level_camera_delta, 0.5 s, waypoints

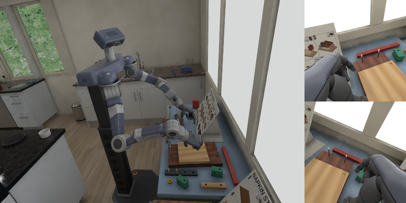R 152 687 781, 1 94 35, 100 2 -8, 43, tips 15 7 124, 15 86 125, 6 44 75, -10 40 66, -22 39 59. L 168 687 1016, -6 88 -47, -100 -3 8, 43, tips 15 -7 125, 15 -87 125, 6 -43 74, -10 -40 66, -22 -39 59. Base. Camera 887, -6 43 90, 99 13 0

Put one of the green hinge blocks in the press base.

R500599500500500500501t500501500i500500500m500500500r500500501l500500500 L500600500500500500499t501500500i500500500m500500500r500500500l500500500 B500500500
